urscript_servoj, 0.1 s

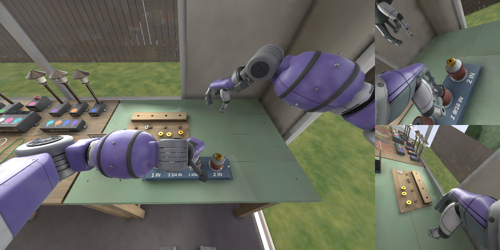R joints 97 47 -72 102 73 -62 14, 549 -115 204, 1 1 -100, 76 65 1, 48, tips 15 15 124, 24 78 125, 6 79 125, -10 40 66. L joints 79 30 -87 126 25 -80 66, 379 -31 70, -1 0 -100, -87 50 1, 20, tips 16 -23 107, 17 -70 107, 6 -45 63, -10 -43 56. Torso joints 462. Base. Head 0 48. Camera 151 0 527, 67 0 -74, 0 -100 0
servoj([1.7017, 0.8275, -1.2595, 1.7804, 1.2792, -1.0821, 0.2387]) # right
rq_move(127) # right
set_thumb([0.015, 0.015, 0.124]) # right
set_index([0.024, 0.078, 0.125]) # right
set_middle([0.006, 0.079, 0.125]) # right
set_ring([-0.010, 0.040, 0.066]) # right
servoj([1.3717, 0.5206, -1.5184, 2.2056, 0.4360, -1.3897, 1.1488]) # left
rq_move(203) # left
set_thumb([0.016, -0.023, 0.107]) # left
set_index([0.017, -0.070, 0.107]) # left
set_middle([0.006, -0.045, 0.063]) # left
set_ring([-0.010, -0.043, 0.056]) # left
set_torso([0.462])
set_base([0.000, 0.000, 0.0000])
set_head([-0.0009, 0.8371])

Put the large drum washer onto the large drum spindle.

set_middle([0.006, 0.078, 0.125]) # right
set_ring([-0.010, 0.040, 0.065]) # right
servoj([1.3736, 0.5233, -1.5191, 2.2055, 0.4396, -1.3819, 1.1410]) # left
rq_move(243) # left
set_thumb([0.016, -0.025, 0.106]) # left
set_index([0.017, -0.067, 0.106]) # left
set_base([0.000, 0.000, -0.0001])
